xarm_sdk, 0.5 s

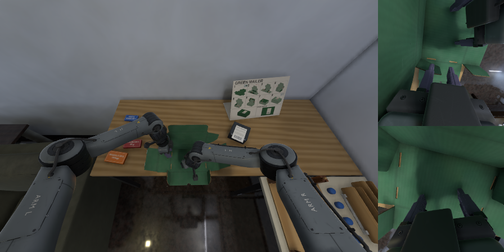R 472 1 18, 23 11 -97, 42 -91 0, 80. L 510 122 90, -11 -14 -98, -99 -2 11, 34. Base. Head 0 57. Camera 230 0 828, 54 0 -84, 0 -100 0
right.set_servo_cartesian([471.9, 1.1, 17.8, 180.0, -15.0, 25.1])
right.set_gripper_position(719)
left.set_servo_cartesian([509.8, 121.6, 89.8, 173.4, -8.1, -88.0])
left.set_gripper_position(309)
base.move(0.0, 0.0, 0.0)
head.move(0.1, 57.3)

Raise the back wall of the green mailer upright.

right.set_servo_cartesian([471.0, 0.0, 7.8, 179.8, -15.3, 25.1])
right.set_gripper_position(721)
left.set_servo_cartesian([508.9, 121.6, 86.9, 173.0, -8.2, -88.0])
head.move(0.2, 57.3)
